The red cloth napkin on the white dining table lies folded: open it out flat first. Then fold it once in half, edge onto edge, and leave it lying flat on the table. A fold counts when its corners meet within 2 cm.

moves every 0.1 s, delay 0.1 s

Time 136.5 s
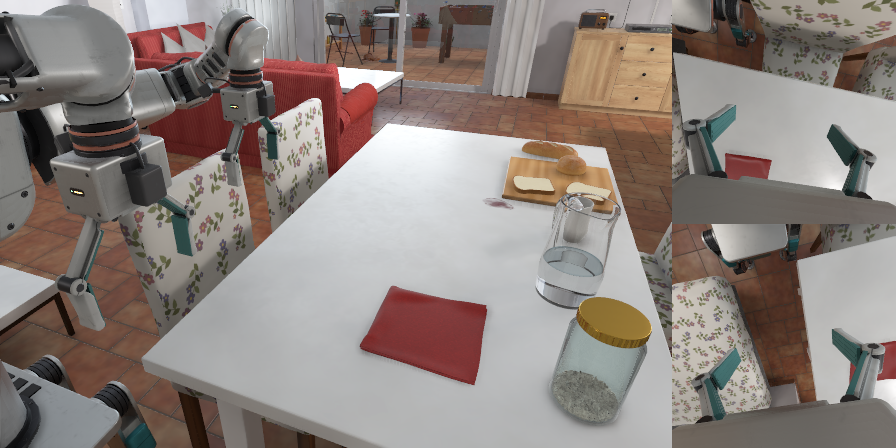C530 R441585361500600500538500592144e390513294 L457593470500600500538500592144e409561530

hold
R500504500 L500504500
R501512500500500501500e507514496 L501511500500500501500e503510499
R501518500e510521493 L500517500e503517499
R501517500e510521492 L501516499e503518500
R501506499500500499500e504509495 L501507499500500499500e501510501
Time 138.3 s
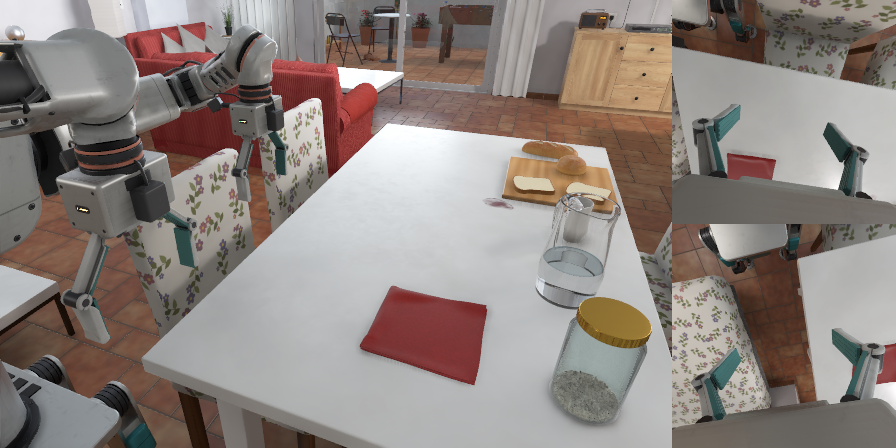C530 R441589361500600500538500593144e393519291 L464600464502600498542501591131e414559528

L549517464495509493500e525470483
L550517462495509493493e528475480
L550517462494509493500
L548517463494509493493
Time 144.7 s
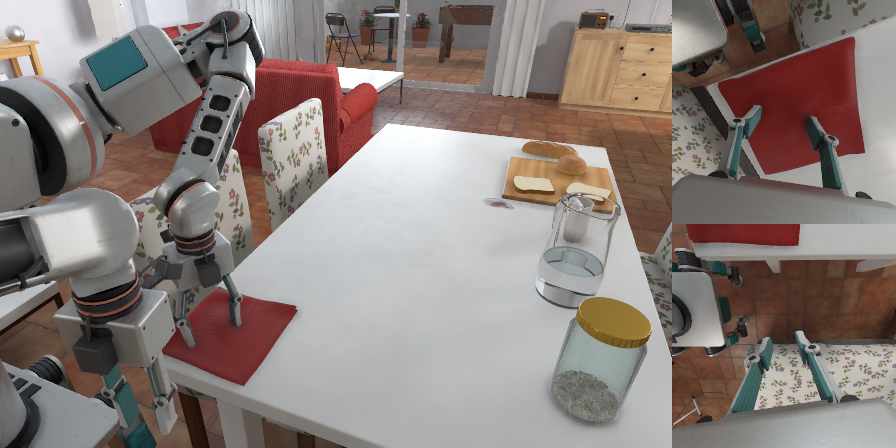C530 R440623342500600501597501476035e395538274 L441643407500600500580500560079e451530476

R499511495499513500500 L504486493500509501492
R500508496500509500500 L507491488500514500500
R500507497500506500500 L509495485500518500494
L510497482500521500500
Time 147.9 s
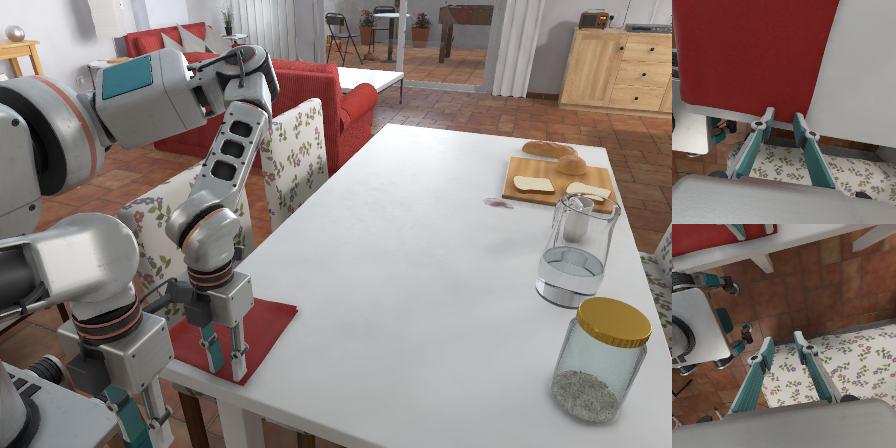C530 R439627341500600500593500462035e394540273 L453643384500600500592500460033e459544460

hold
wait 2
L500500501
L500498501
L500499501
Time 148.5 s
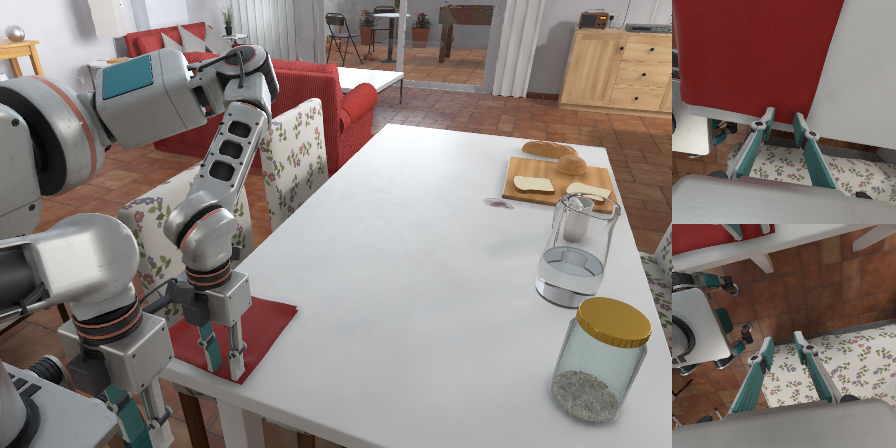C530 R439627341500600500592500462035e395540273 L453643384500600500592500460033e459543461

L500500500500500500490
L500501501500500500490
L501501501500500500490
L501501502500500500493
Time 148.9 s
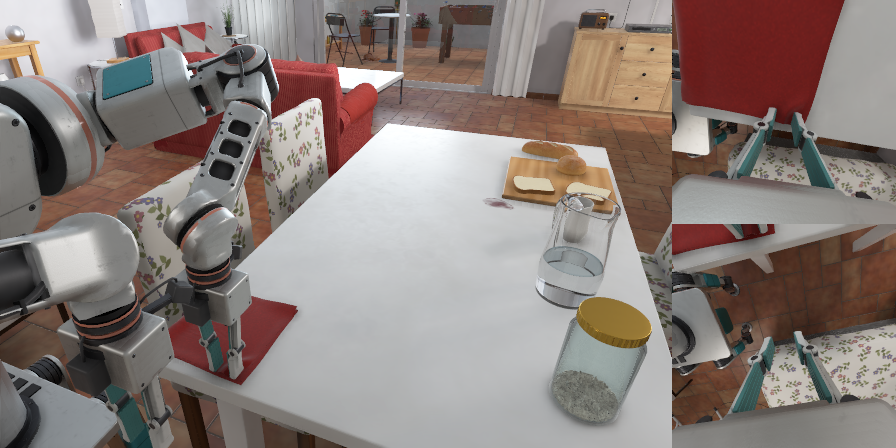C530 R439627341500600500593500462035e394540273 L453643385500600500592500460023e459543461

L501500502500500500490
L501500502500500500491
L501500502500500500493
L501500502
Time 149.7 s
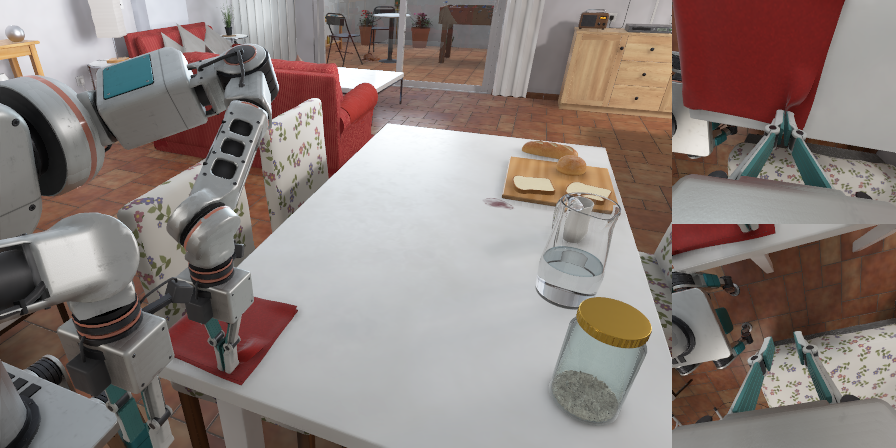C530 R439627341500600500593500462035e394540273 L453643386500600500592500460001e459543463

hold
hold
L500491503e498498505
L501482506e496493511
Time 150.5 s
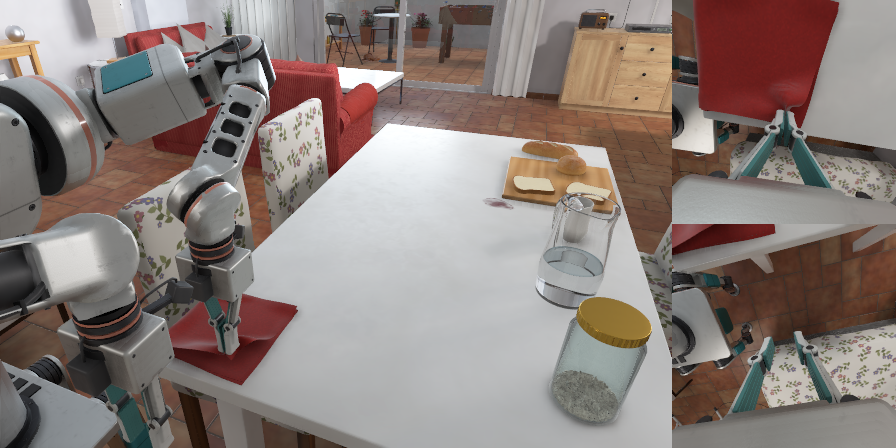C530 R439627341500600500593500462035e394540273 L454634390500600499592500460001e456539470

Re501515495 L498485513493500503500
Re503529492 L499492507
Re503541489
Re503543491
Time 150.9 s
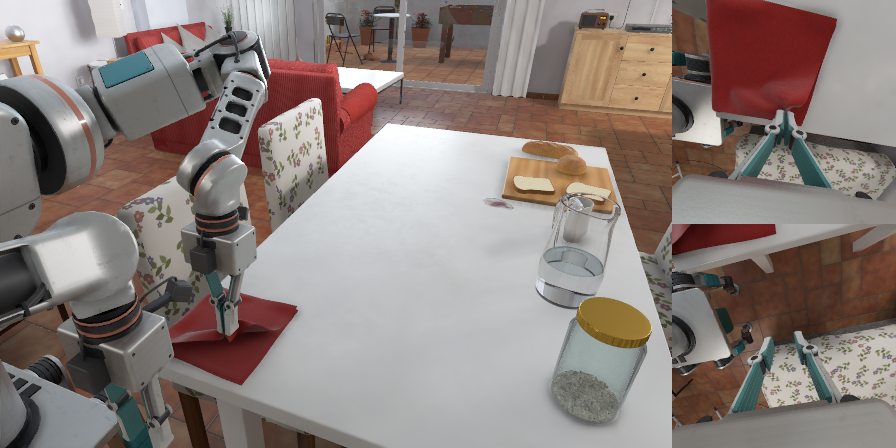C530 R439627341500600500593500462035e395548270 L453630394497600493592500460001e453539479

Re502542494
Re502541497
Re501541499
R501502504e503532504 L500498505498500501500
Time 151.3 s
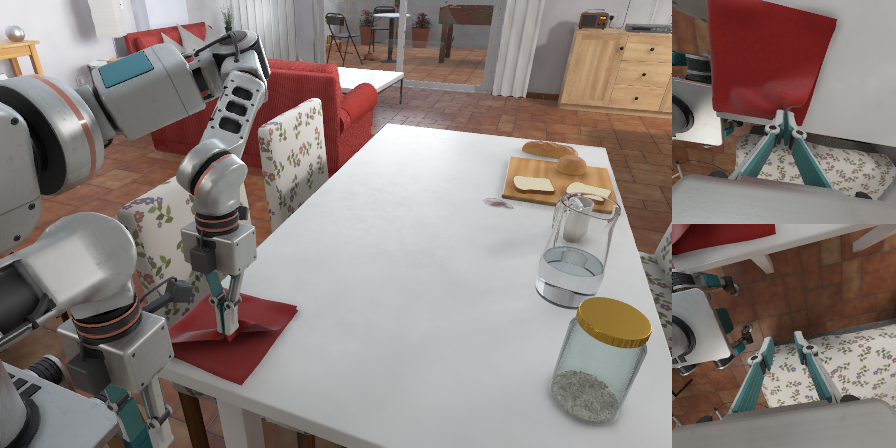C530 R439626341500600500592500462035e396563269 L453630394497600493592500460001e453539479

R504503513e506517511 L500492516493499503500
R506504525 L499487528488499506500e474510558
R510506537 L500484537485499507500
R512508546 L500484539485500507500
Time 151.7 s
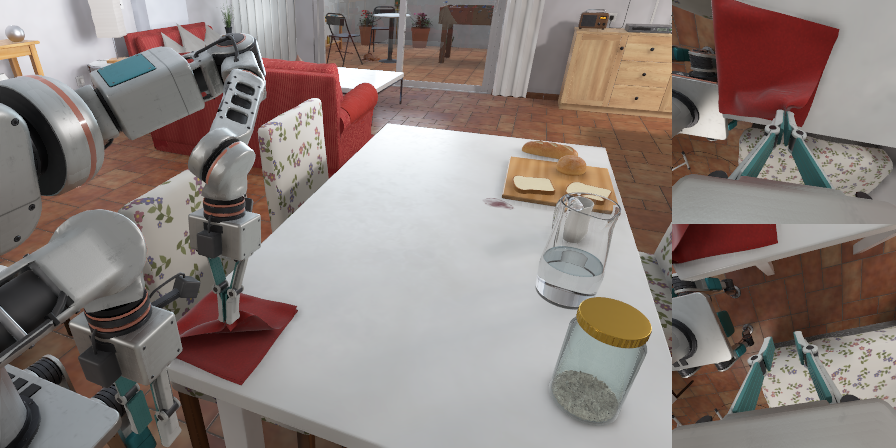C530 R441628348500600500592500462035e399567275 L453626402492598481592500461001e446542495

R514511552 L501485538485500507500
R516511556 L501487535487500506500
R516511557 L501489528490499505500
R515511553e511509553 L500492519494499503500
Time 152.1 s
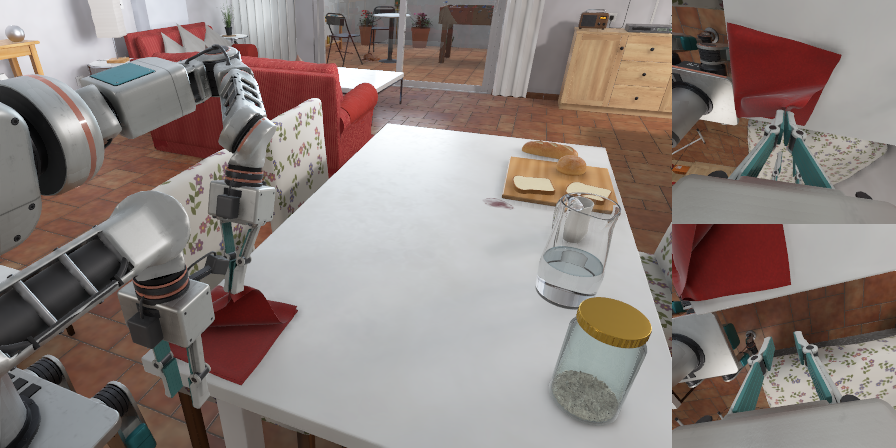C530 R447631366499600499592501462035e405568293 L454621414486593465592500462001e432551514

R513512545 L500497509497500502500
R511514536 L500499503
R510514528
R507515522e499516523
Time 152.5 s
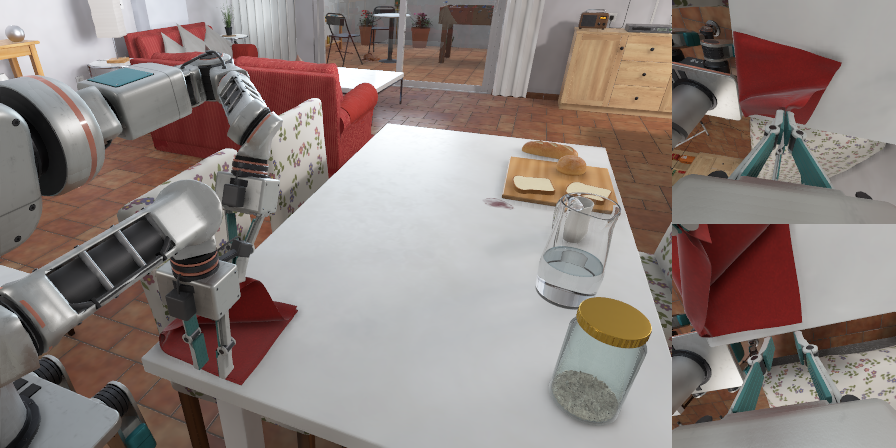C530 R451636380499600499592501462035e407571309 L454620416484591462592500462001e429553517

R506516517e498521520
R505514512e497521515
R503508507
R501503503
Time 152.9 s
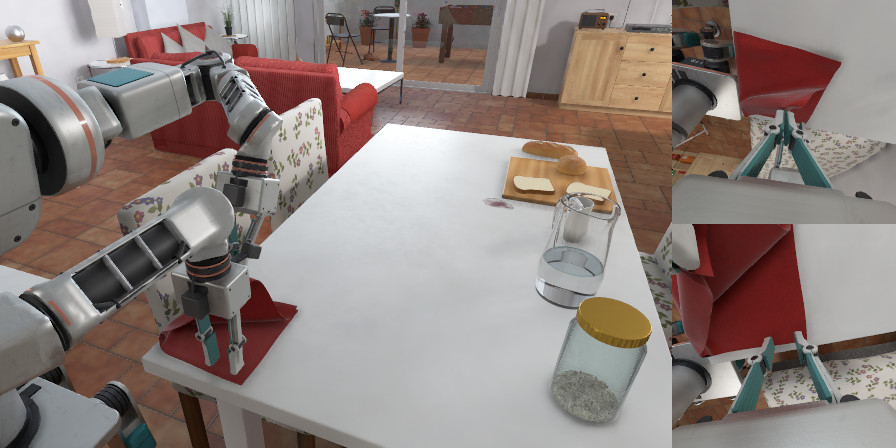C530 R453641385499600500592501462035e407577315 L454620416484591462592500461001e429553517

hold
hold
R500503501
R500506501
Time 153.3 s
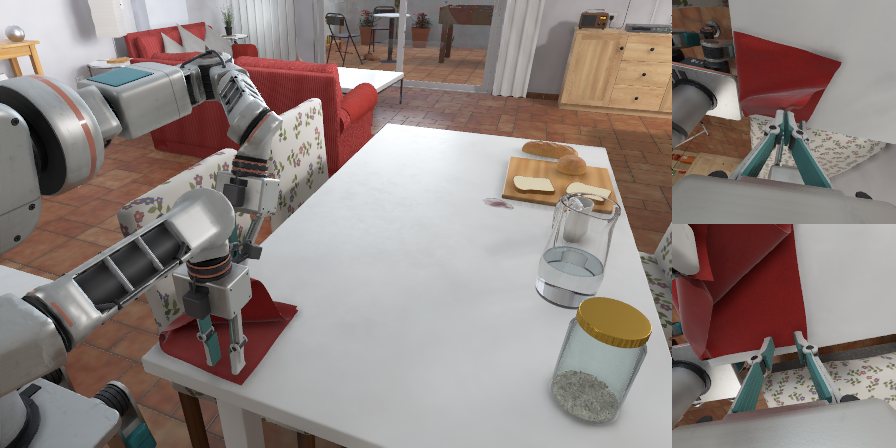C530 R453641385500600500592500462035e407578315 L454620416484591462592500462001e429553517

R499509501
R499509501
hold
R500502500500500500497
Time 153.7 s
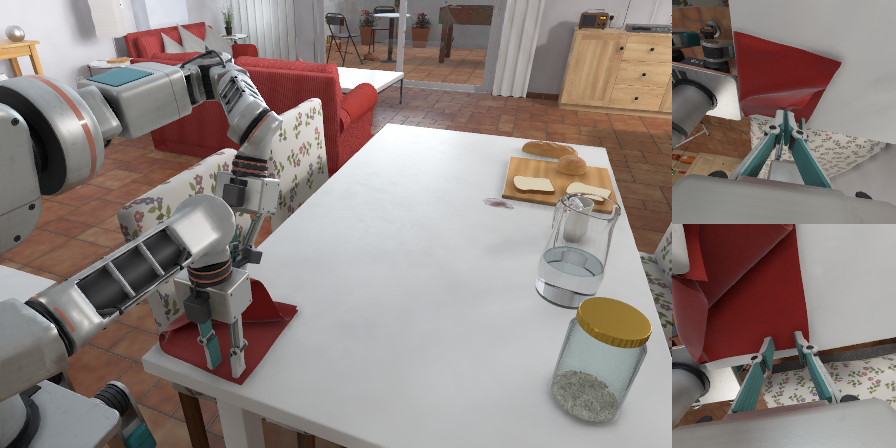C530 R452643386500600500592500462035e406579315 L454620416484591462592500461001e429553517

R500502500
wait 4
R500500500
R500499500
hold
R500500500500500500490
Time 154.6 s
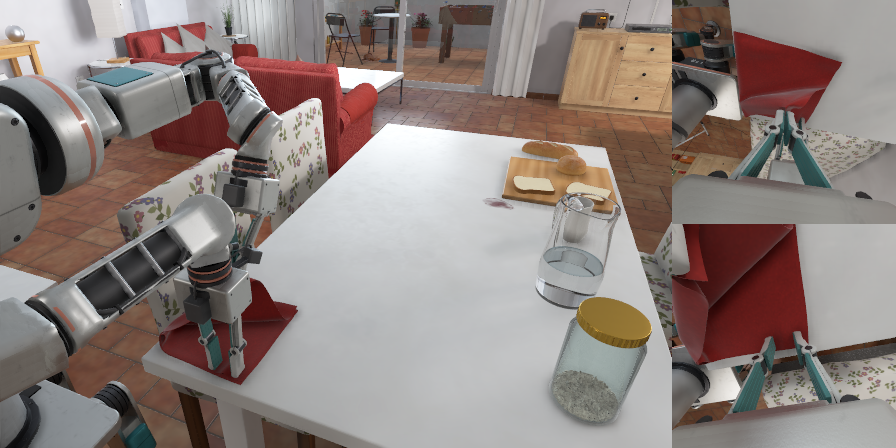C530 R452643386500600500592500462032e406579315 L454620416484591462592500462001e429553517

R499501499
R499501499500500500490
R499501498
R499500498500500500490
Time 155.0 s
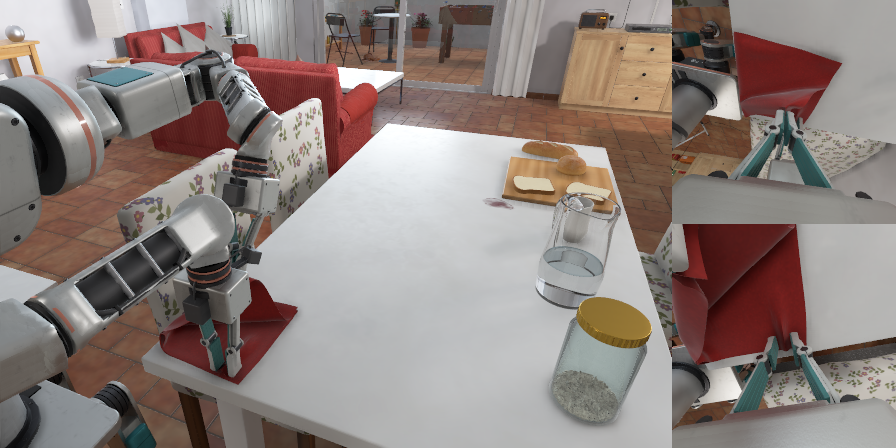C530 R452643386500600500592500462022e406579315 L454620416484591462592500462001e429553517

R499500498500500500490
R499500498500500500494
R500500498
R500500497500500500494
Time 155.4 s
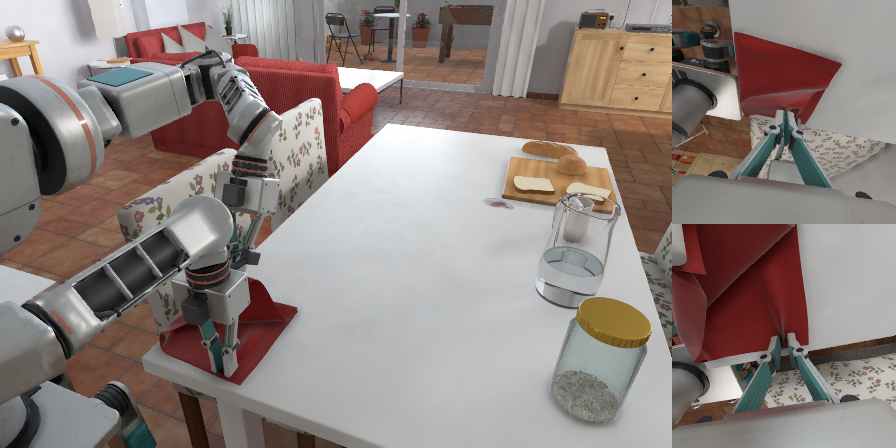C530 R452643385500600500593500462004e406579314 L454620416484591462592500462001e429553517

R499500497500500500495
hold
hold
hold
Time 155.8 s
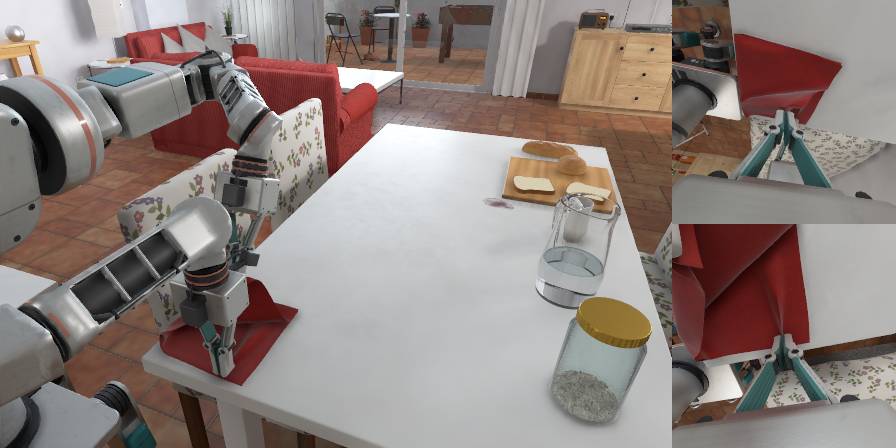C530 R452643384500600500592500462001e406579313 L454620416484591462592500462001e429553517

R501490501503500499500 L503494505500499497500
R502478503506500497500 L506486509501499495500
R503462506510500495500 L510476516501498492500
R502451508512500494500e500492478 L513468520501498490500
R502442505514500493500e499492473 L515463524501498487500
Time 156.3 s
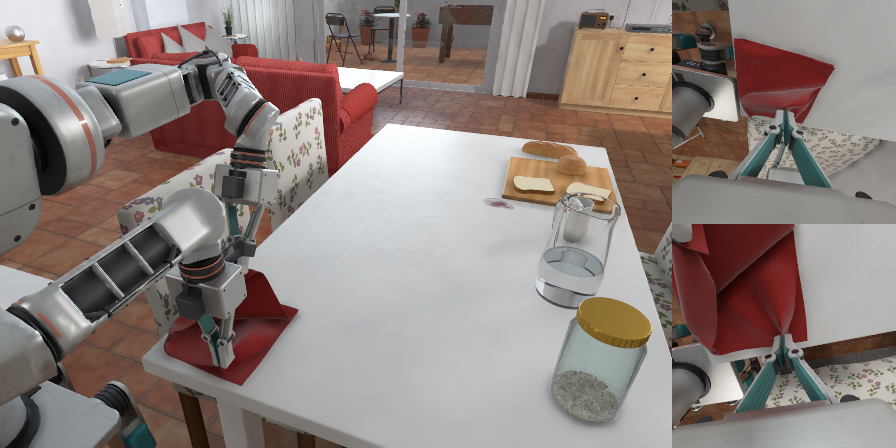C530 R452635385504600507592499462001e406577307 L456615420491592463593495463001e424554521

R500436503516500492500 L516460527502498486500
R496434501516500492500 L515458530502497486500
R492435501516500493500 L514456533502497486500
R489437503513500494500e497491480 L511455538503497487500
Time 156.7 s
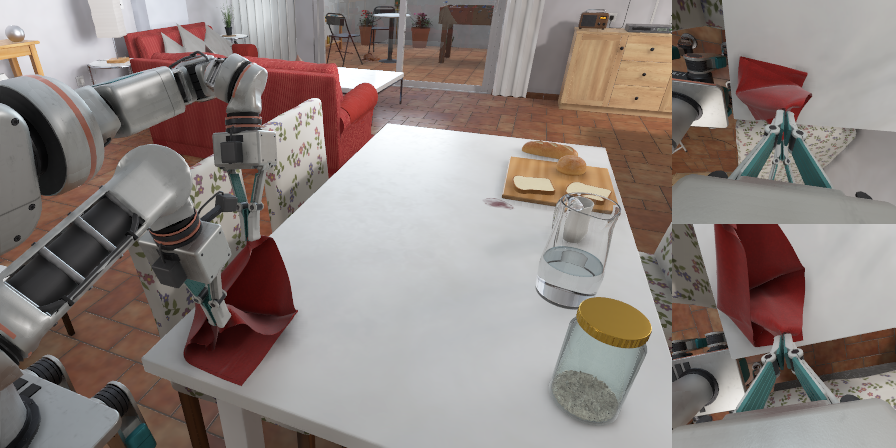C530 R452613386514596526592497461001e405574297 L461600429507593464592480466001e416558526

R486439504512500496500 L508454542504498487500
R483441506510500496500 L506453544504498488500
R480443507510500497500 L504453546504498488500
R479444507509500496500 L504454548504497488500
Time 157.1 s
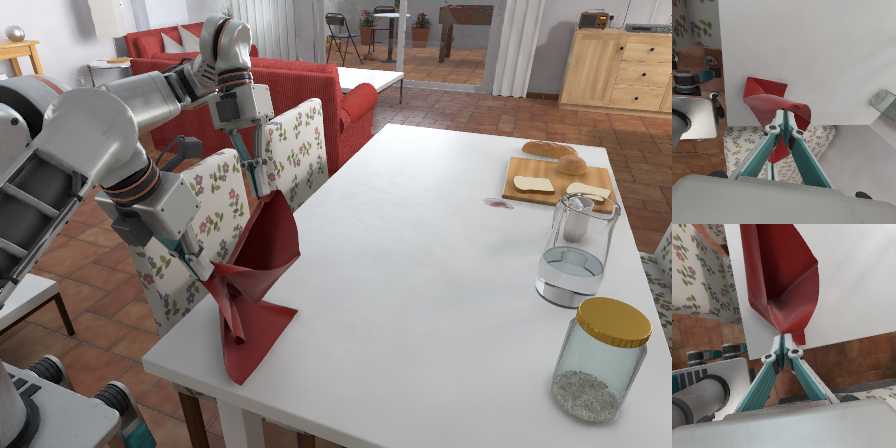C530 R447591388519590539592497461001e405569292 L464584444523592467588466467001e409563530

R479444506509499496500e500486497 L503454548505497488500
R479445506509499496500 L503455548505497488500
R480448507510499497500 L502456546505497489500
R482452506509500497500 L500459540503498490500
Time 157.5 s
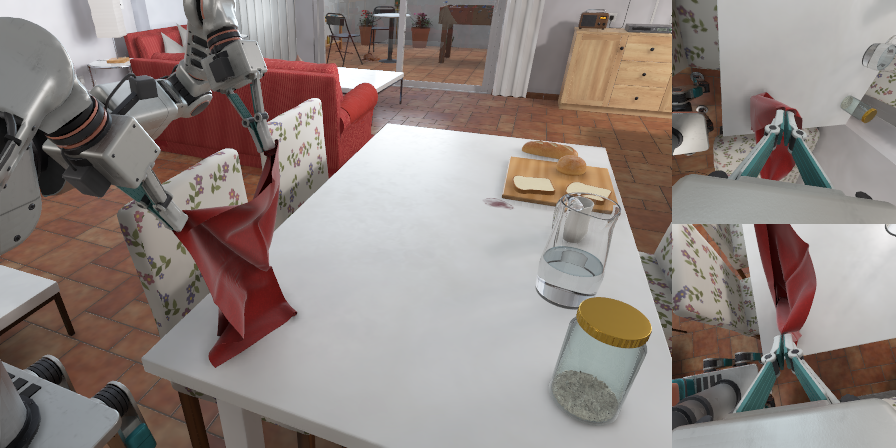C530 R439572390524584549592497461001e405564291 L465568460537588472583455468001e406567531

R483455506507500497500 L498461533502498490500
R484457505506500497500e501485505 L495464527500499491500
R484460506506500497500e501491504 L493465523500499491500e495497502
R487466505506500497500e501490504 L493471519500499492500e493496503
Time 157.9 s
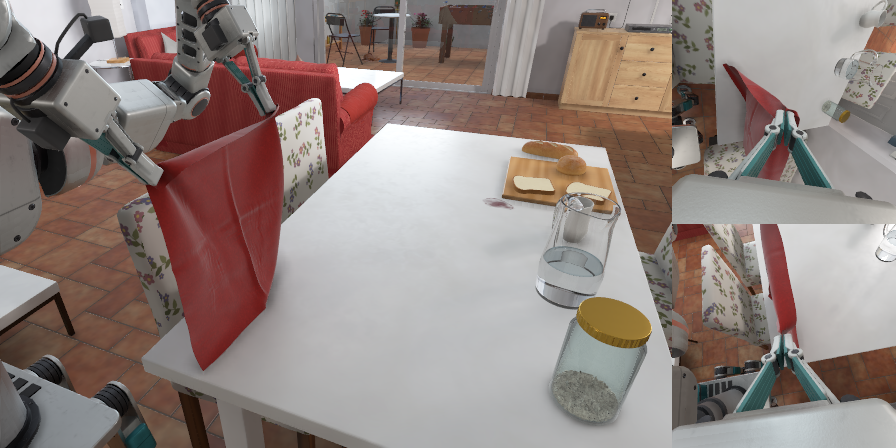C530 R433556392527579556592497461001e405559293 L464555472548584474578446469001e405567532

R491475503505500497500e500493501 L496479514500499494500e492495503
R500495499 L503498507501499499500
R508515496501501498500 L511516500502500503500
R515529493 L517530496504500506500
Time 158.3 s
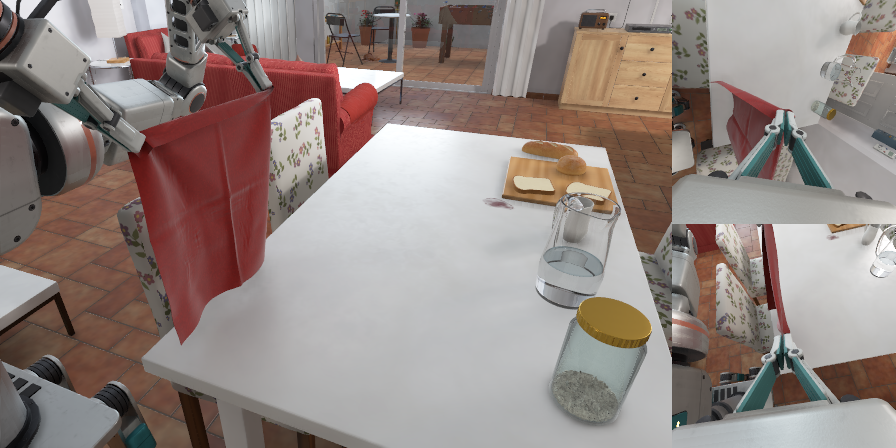C530 R431549393529575560592496460001e405559292 L463549476553581474575442470001e403566533

R518534492499501498500 L520534493504500507500
R522536490497501497500 L523536491503500506500
R526538489495502496500e496521490 L528538489501500505500
R532542487494503496500e496520491 L533542486500500505500
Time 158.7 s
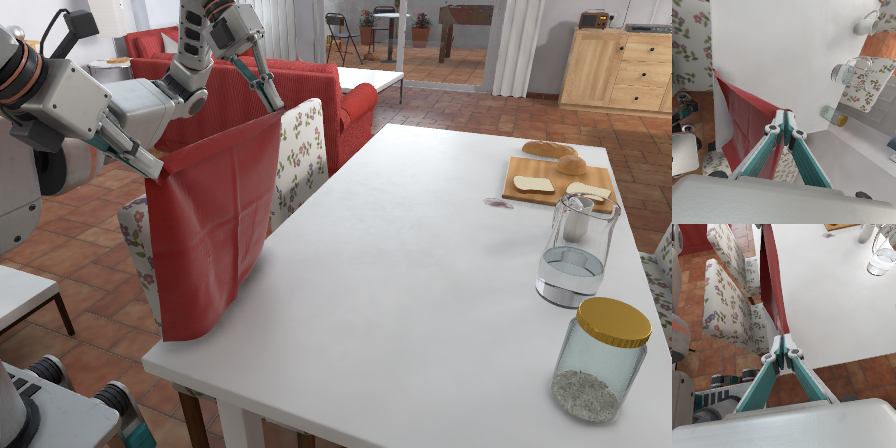C530 R437560391532575558591492459001e404567289 L470561474546586477580449468001e404567532

R536544485493503495500e496519491 L537544484500500504500
R538545484492503495500e496517491 L539545483500500504500
R538546484492503494500 L540545483499501504500
R538546484492504494500 L539546483499501504500
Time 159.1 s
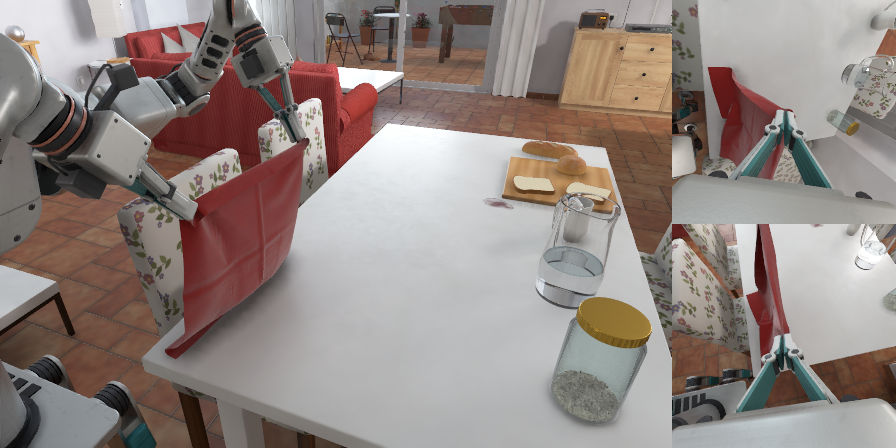C530 R449575386538577551589484458001e403573286 L482576468540589477583455467001e407565531

R538546484492504494500 L539546483499501504500
R539546484492504495500e497508493 L539546482499500504500
R539545484492503495500e497507494 L539545482499500504500
R538545484493503495500e498507496 L538545483
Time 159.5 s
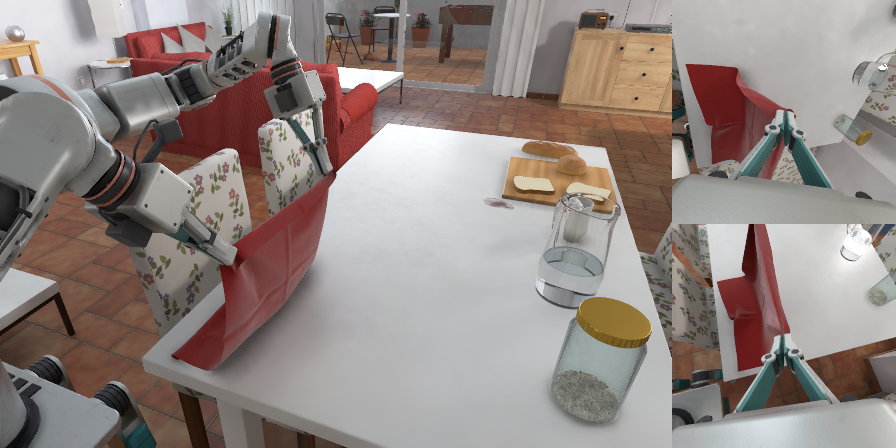C530 R463591381545579542586475456001e402576284 L496591462534591476585460467001e414560528

R537543484494503495500e498505496 L538543484
R536543485494503496500e499506499 L537542484499500498500
R536541485494502496500 L537541485
R536541486494502497500 L536541485499500497500
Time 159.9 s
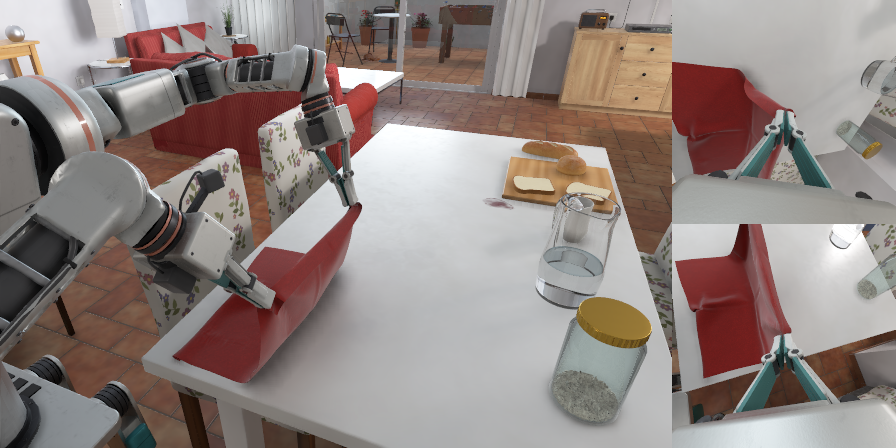C530 R475605376550579535583467455001e402579284 L509606456533591475586461467001e422556522

R536540486495502497500e500510507 L536541485499500497500
R536540486495502497500e501506508 L536541485499500497500
R535540486495502496500e501507510 L536541485499500497500e527491477
R535541486495502496500 L536542485499500497500e528489473
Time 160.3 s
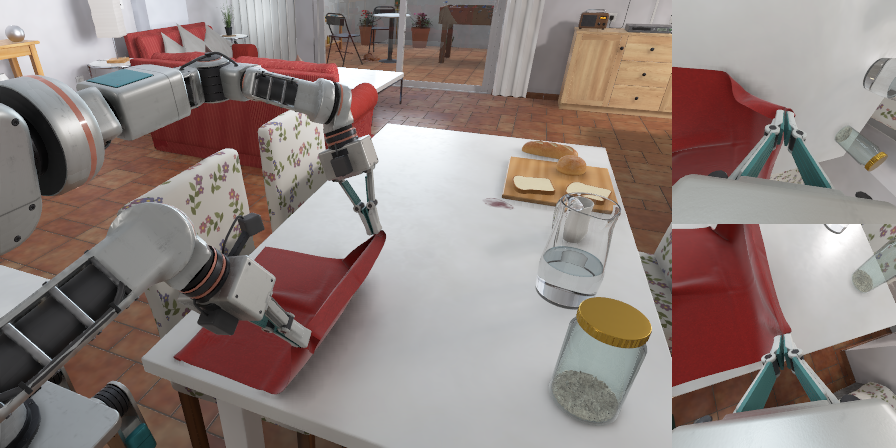C530 R488619371553580528581462456001e402581287 L521620451534590474585458467001e431554515

R535540486495502496500 L536540486499500497500e529490470
R533537487495502497500 L534537487499500497500e527490469
R529531489496502498500e503503517 L531532488499499497500e525495470
R525525490497501498500e503499515 L527525490e522496471
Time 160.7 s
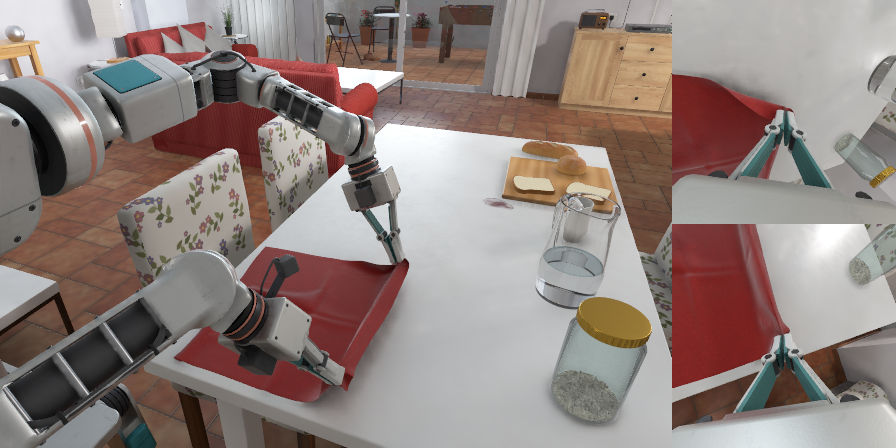C530 R500633366556579523579456456001e403586293 L533634446536589473584456468001e441551504

R522519490 L523521491e520498473
R520517491 L521517492e517501476
R517516493 L518515493e515502478
R512510495 L512509496e510501485
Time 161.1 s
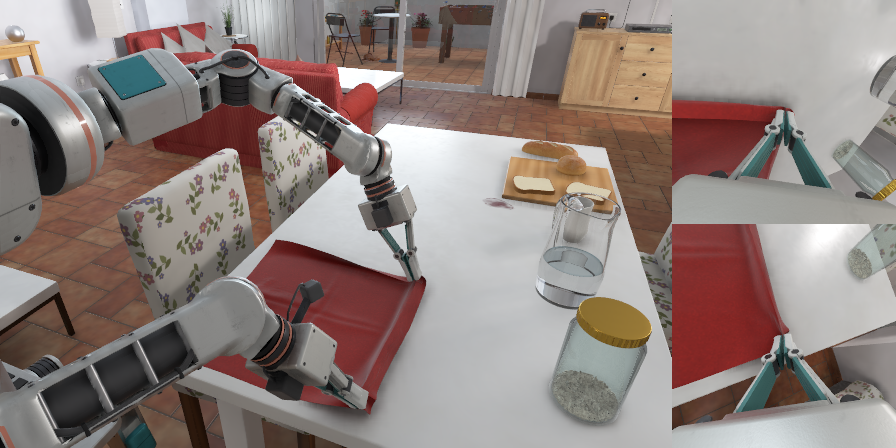C530 R508640363557579521578455457001e404586298 L541641443538589473583455468001e448551496

hold
L502501500
hold
hold
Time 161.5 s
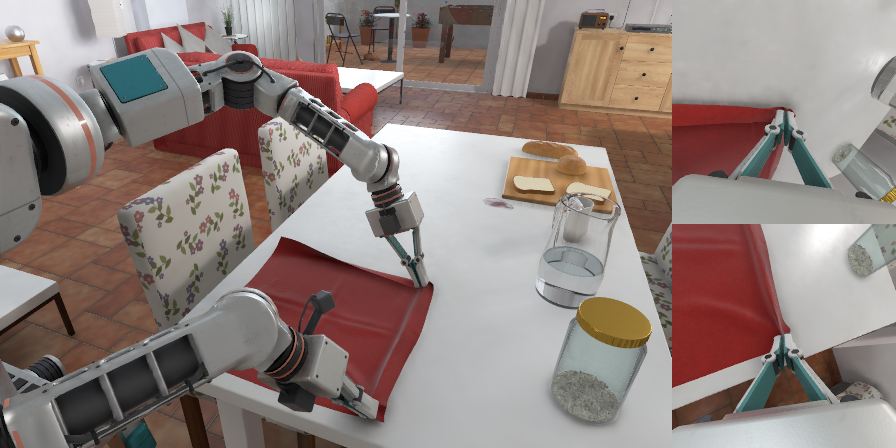C530 R510642362558579521578454457001e404587299 L543642442538588473583454468001e449551493

hold
hold
hold
hold
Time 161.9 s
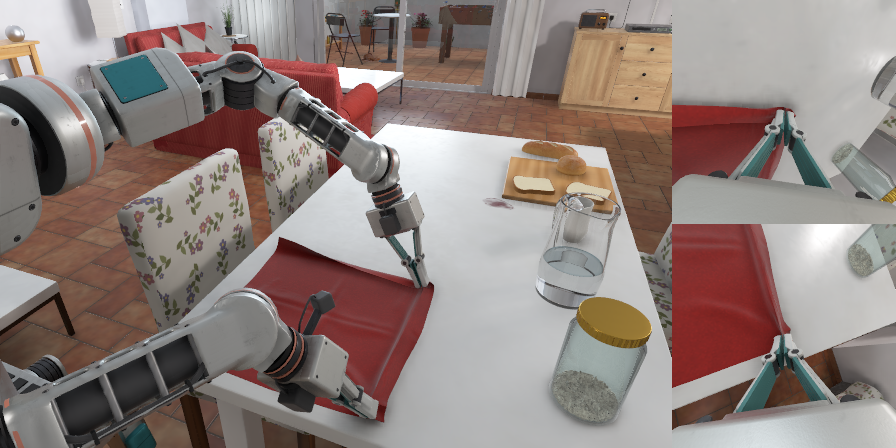C530 R510642362558579521578454457001e404587299 L543643442538588473583454468001e449551493

hold
hold
hold
hold
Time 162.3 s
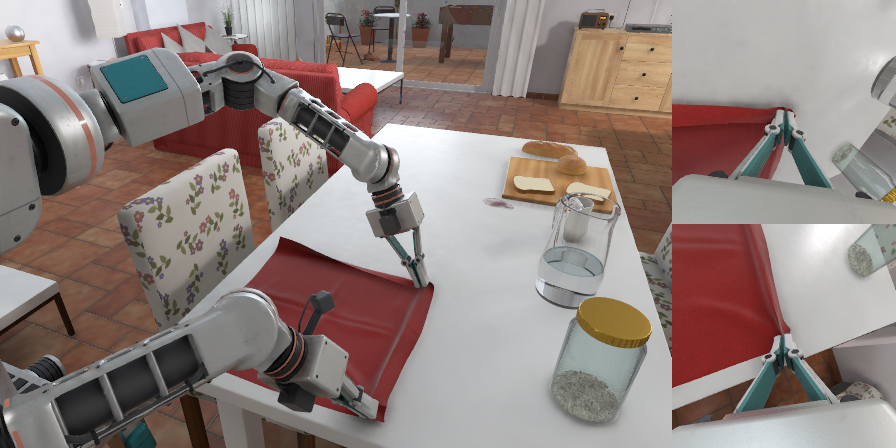C530 R510642362558579521578454457001e404587299 L543643442538588473583454468001e449551493

hold
R500499500500500500510 L500499501500500500510
R501498499500500500513 L501498502500500500512
R501496499 L501497502
R501496498500500500520 L502496502500500500507
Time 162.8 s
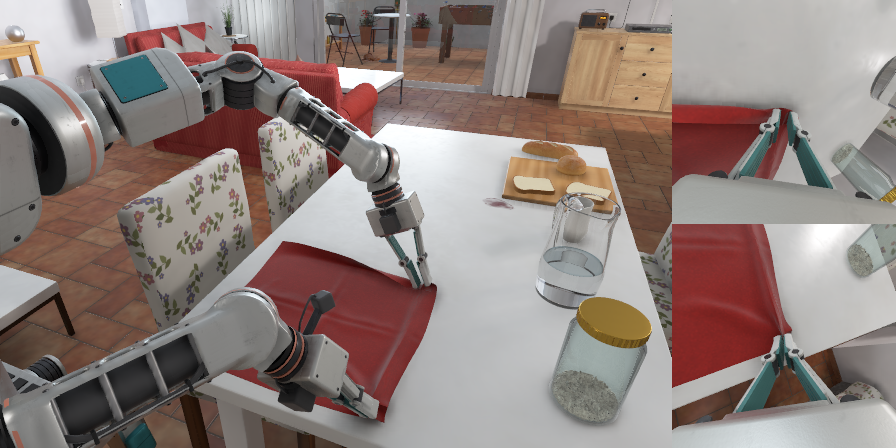C530 R510641362558579521578454457014e404587299 L544642443538588473583454468014e449551494

R501496498 L502496502
R501496498500500500503 L502496503
R501492498 L503495506501500499500
R501486497 L505492509503500498500
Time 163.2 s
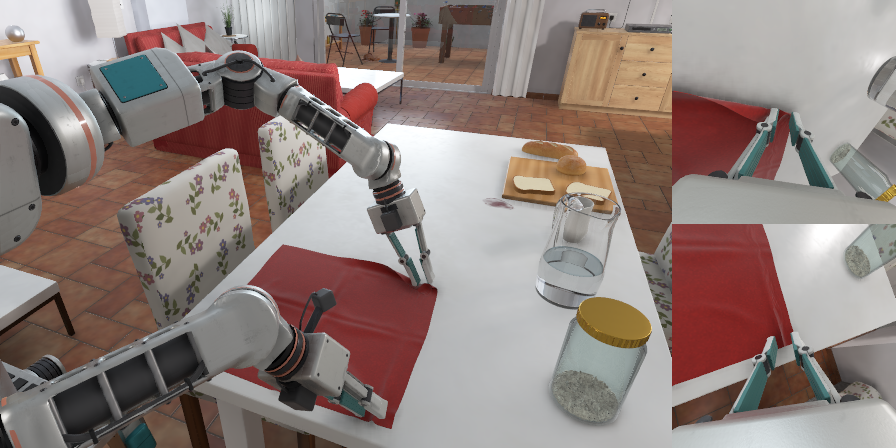C530 R510640361558579521578454457025e404586299 L544641444538588473583454468021e448551494

R500480498501501500500 L505489512504500497500
R499478499502502501504 L504487512506501497500
R497482501503505501500 L500488510507505497500
R496485502504507502500 L498488507509510497497
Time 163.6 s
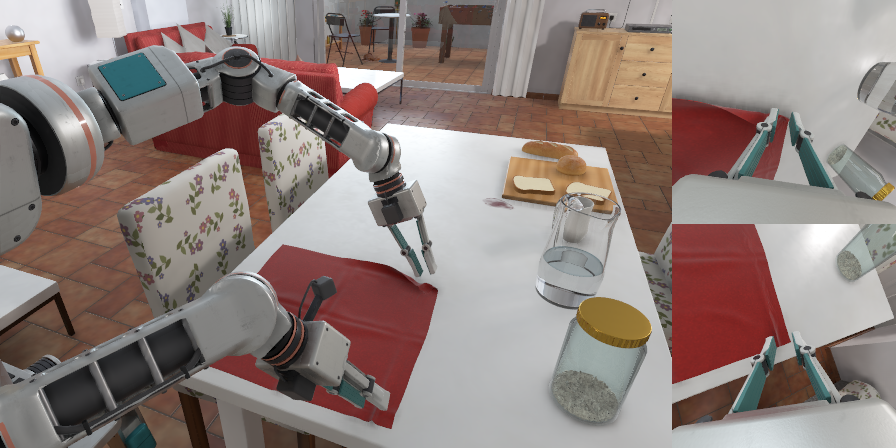C530 R510633361558579521577456454030e404582297 L546637448541588478581453464021e447548495

R495489504506509502500 L495489504510513497500
R494490504507510502500 L494488502510514497500
R493491505507510502500 L493488501510514497500
R493491505506510502503 L493488500509514497500
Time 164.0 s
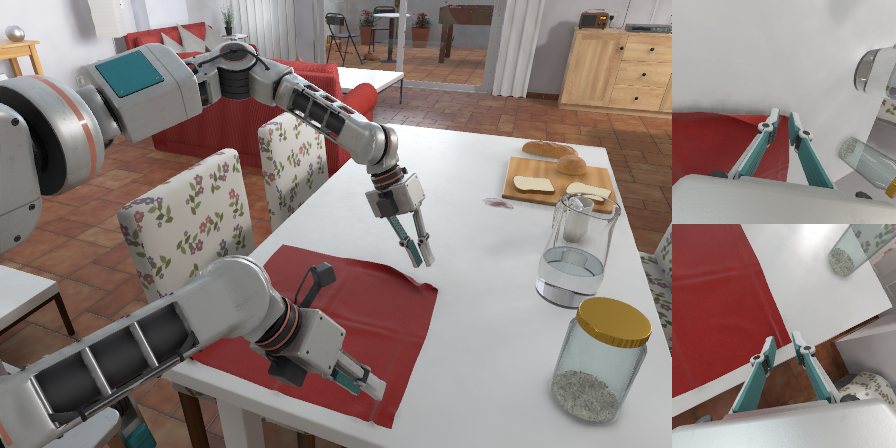C530 R508629362558579520572461443030e404581296 L544633449541589482572456446018e446546496

R493491506506510503500 L492488499509514497500
R493491506506510502500 L491489497509514498497
R493491506507510502500 L491489495510514498500
R493491505507509502500 L491490494509513498500
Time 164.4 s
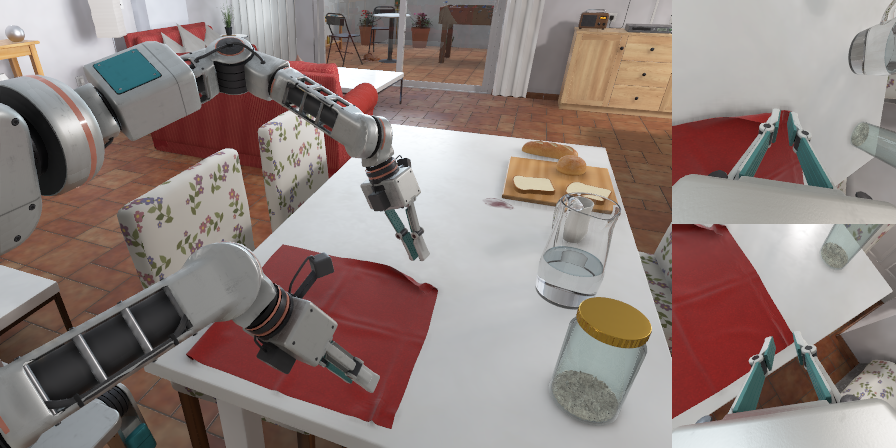C530 R506626364559579519565468431033e404580295 L541629448541590485560461430015e444543498

R495493504505508502500e501492498 L493491495508511498500
R496495504504506502500e502490499 L494494497505508498500
L497496498503505499500
hold
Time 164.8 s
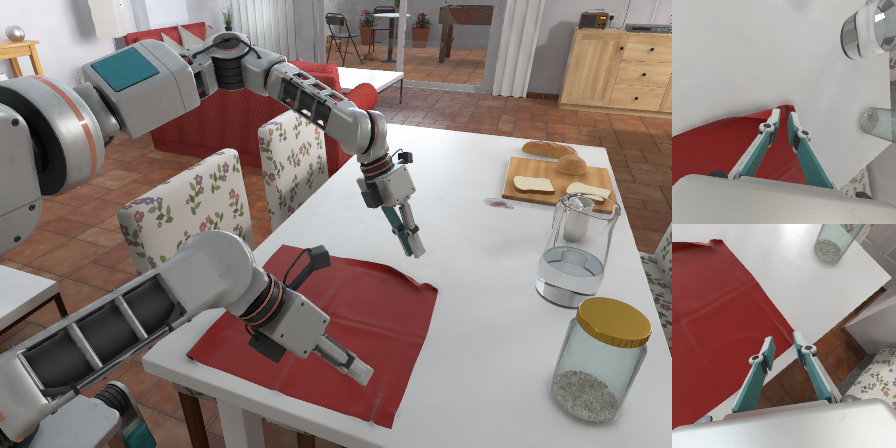C530 R504624365559579519560473425033e405578295 L539626447542590487551465421015e443542498

hold
hold
hold
R502501500501502500500 L500502497502503499500
R504503501503505500500 L499504493504506499497
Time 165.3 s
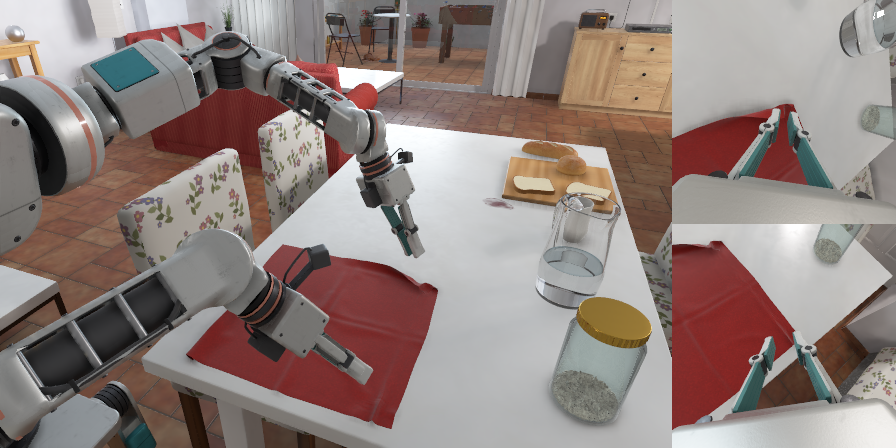C530 R504624365559579519560474424033e405578295 L539626446542590487550465421015e444542498

R507506502505510501500e501500508 L499508487506511498500
R509507502507513501500e502497510 L499510483508514498500
R511508502508516501500e503494512 L499512480510517497500
R512509503509517501500e503496514 L499513478511519496500
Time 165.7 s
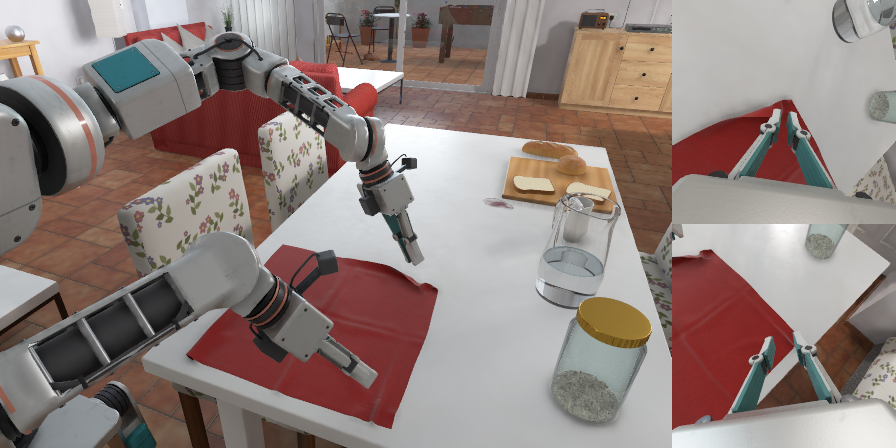C530 R507626366560578516549480415033e405577298 L538629441542590489536472411012e446542495

R513510503510518501500e502499517 L498514477511520496500
R513510502510518501500e502501518 L498514478511520497497
R512510502510518501500e501503518 L498513479511520497500
R511511501510517501500e501502517 L498514480511518497500
